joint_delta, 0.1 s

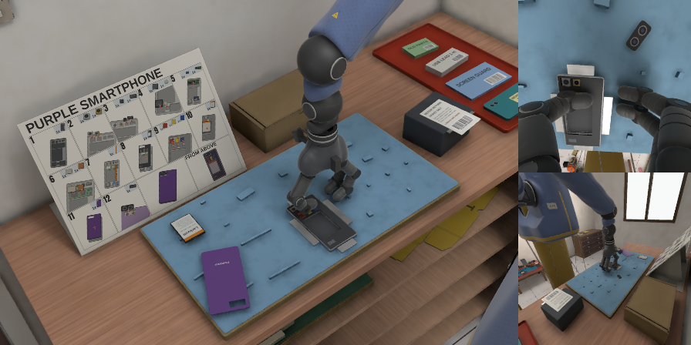R joints 105 20 -127 115 -55 0 -83, 638 -50 27, 0 1 -100, -12 -99 -1, 36, tips 0 -30 157, 15 29 160, -15 29 160. Torso joints 710. Camera -46 645 1034, 58 -45 -68, -67 -74 -8

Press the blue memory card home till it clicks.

R478503514491484488493501t500499502i500500500m500500500 T499
